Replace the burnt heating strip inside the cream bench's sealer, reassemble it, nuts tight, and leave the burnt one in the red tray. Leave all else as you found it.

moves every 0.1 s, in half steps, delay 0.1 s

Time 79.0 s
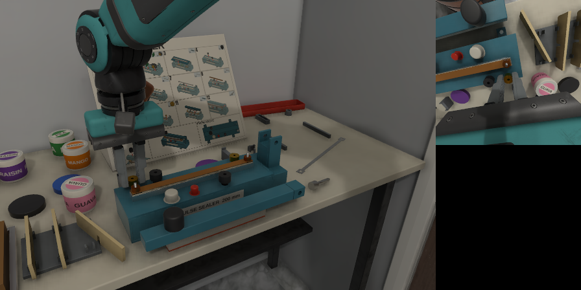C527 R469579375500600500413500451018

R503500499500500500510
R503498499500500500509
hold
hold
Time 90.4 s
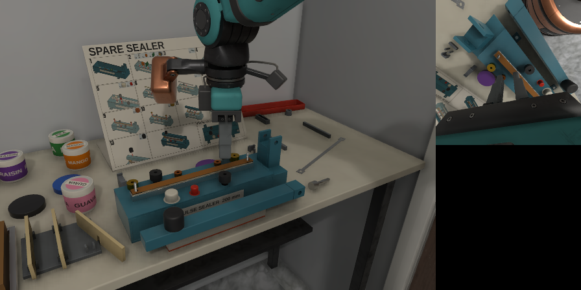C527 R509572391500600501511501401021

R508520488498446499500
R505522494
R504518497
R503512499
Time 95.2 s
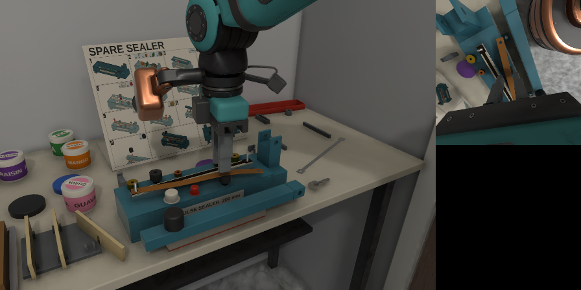C527 R505571378500600500530500405021

R439496479
R470498488
R487498494
hold
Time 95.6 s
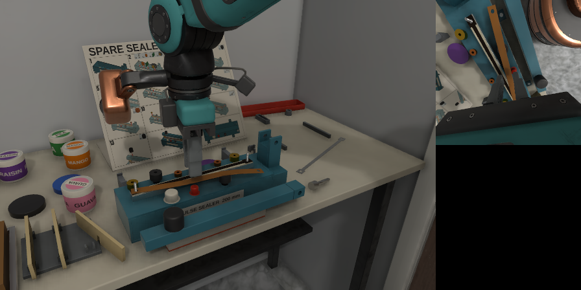C527 R495571375501600500530500405021

hold
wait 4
R503506499
R503514499
R503522499
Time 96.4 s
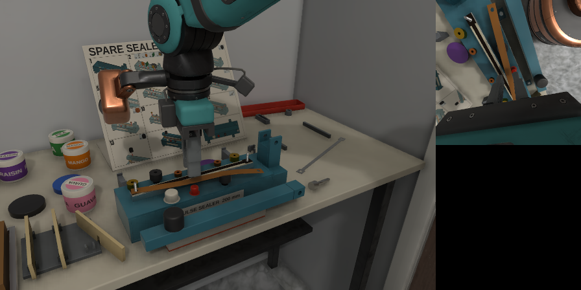C527 R495572375500600500530500405021

R501524498
R501520498
R501514498
hold
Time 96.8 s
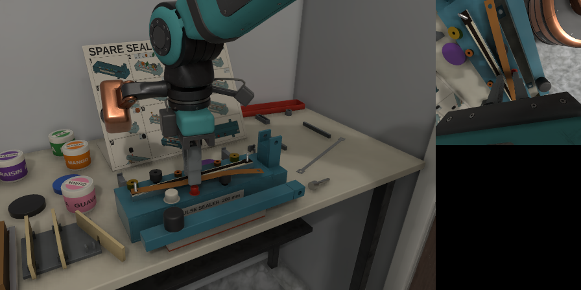C527 R495576375500600500530500405021

hold
hold
R503496499499500502494
hold
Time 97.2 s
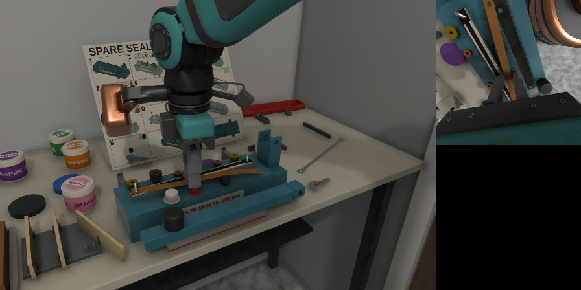C527 R495577375500600500530500405021

R503498499500500500495
hold
hold
hold
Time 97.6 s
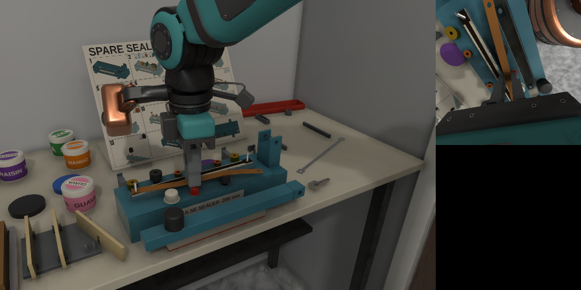C527 R495577375500600500530500405014

R501496498502500501495
hold
hold
hold
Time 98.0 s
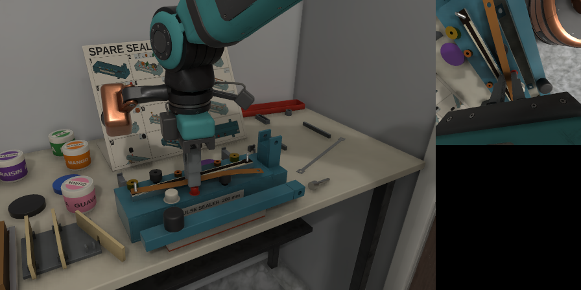C527 R495577375500600501530501405014

hold
R501484498
R499468497
R496452498
R493444496
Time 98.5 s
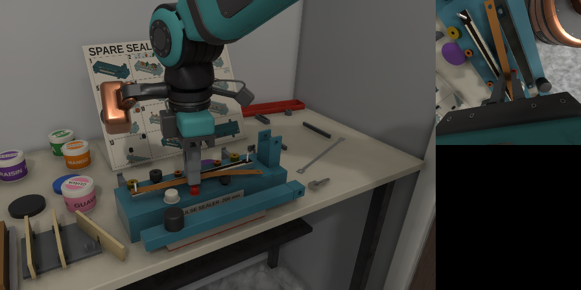C527 R495575375500600501530501405014

R493442496
R493440496
R497442496500500500500
R495450496
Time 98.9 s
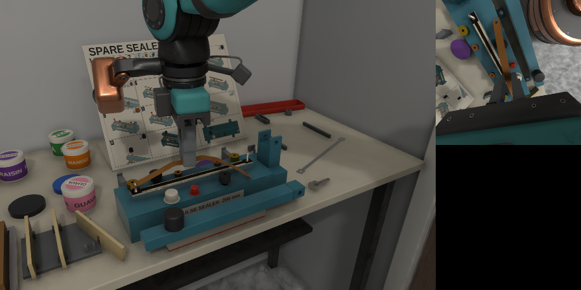C527 R493566374500600501530501405014

R496466498
hold
hold
hold
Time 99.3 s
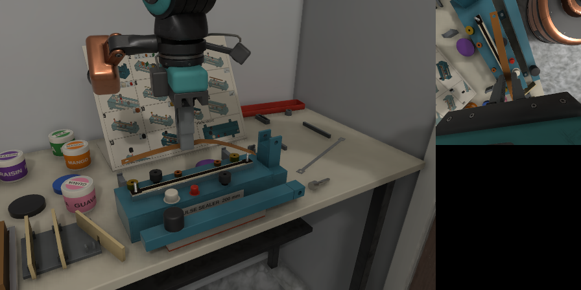C527 R492559374500600500531500405014

hold
hold
hold
hold
